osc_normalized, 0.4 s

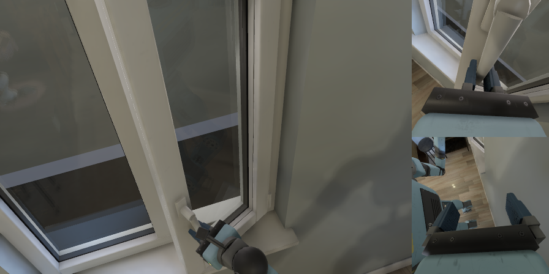R 411 -67 1503, 15 75 -64, 99 -15 6, 94. L 444 746 1227, 84 47 -27, 53 -82 19, 17. Camera -3 786 1992, 70 -14 -70, -28 -95 -9

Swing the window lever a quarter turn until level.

[0.000, 0.000, 0.000, 0.000, 0.000, 0.000, -1.00, 0.067, -0.134, 0.062, -0.418, -0.192, -0.011, 1.00]
